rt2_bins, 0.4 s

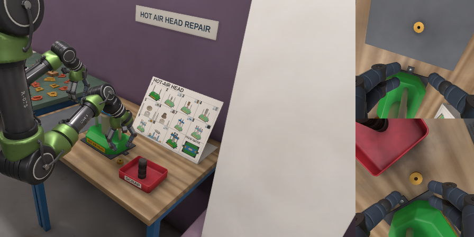R 464 -143 91, 0 0 -100, -89 46 0, 37, tips 0 -27 145, 12 26 147, -12 26 146. L 514 192 172, 0 0 -100, 97 24 0, 38, tips 0 27 145, 12 -27 146, -12 -28 146. Base. Camera -155 -822 706, 73 50 -46, 60 -79 10

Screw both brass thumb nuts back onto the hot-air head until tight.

0 128 128 124 128 128 128 180 128 128 128 128 128 128 128 128 128 122 165 83 128 129 156 181 128 129 129 128 127 128 128 127 128 128 128 128
